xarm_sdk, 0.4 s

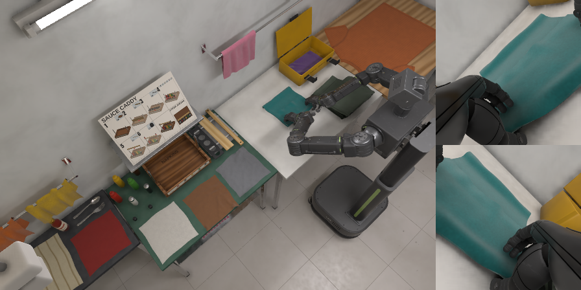R 539 -34 23, 7 0 -100, 100 -1 7, 40, tips 12 13 104, 18 65 106, 4 65 106, -11 66 102, -23 67 92. L 539 134 24, 7 1 -100, -100 0 -7, 39, tips 13 -13 104, 18 -65 105, 3 -65 105, -11 -65 102, -23 -68 92. Base. Camera -142 1083 1821, 43 -24 -87, -64 -76 -10
right.set_servo_cartesian([539.2, -33.8, 23.2, 175.9, 0.1, 89.7])
right.set_gripper_position(419)
right.move_thumb(12.2, 12.9, 104.1)
right.move_index(17.5, 65.3, 105.5)
right.move_middle(3.5, 65.1, 105.7)
right.move_ring(-10.6, 65.7, 102.4)
right.move_little(-23.1, 67.1, 92.1)
left.set_servo_cartesian([539.5, 134.4, 23.5, -176.0, 0.4, -90.1])
left.set_gripper_position(413)
left.move_thumb(12.8, -13.4, 104.3)
left.move_index(17.9, -65.3, 105.0)
left.move_middle(3.1, -65.1, 104.9)
left.move_ring(-10.5, -65.5, 102.5)
left.move_little(-22.8, -67.9, 91.6)
base.move(0.0, 0.0, 0.0)

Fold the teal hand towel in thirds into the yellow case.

right.set_servo_cartesian([539.2, -33.1, 15.5, 175.8, 0.0, 89.7])
right.move_thumb(12.1, 13.0, 104.1)
right.move_index(17.6, 66.0, 105.8)
right.move_middle(3.5, 65.0, 105.8)
right.move_ring(-10.5, 65.1, 102.2)
right.move_little(-23.1, 67.2, 92.1)
left.set_servo_cartesian([539.2, 134.2, 15.5, -175.9, 0.4, -90.1])
left.set_gripper_position(412)
left.move_thumb(12.9, -13.2, 103.8)
left.move_middle(3.1, -65.0, 104.9)
left.move_ring(-10.5, -65.6, 102.5)
left.move_little(-22.8, -68.0, 91.6)
base.move(-0.1, 0.0, 0.0)
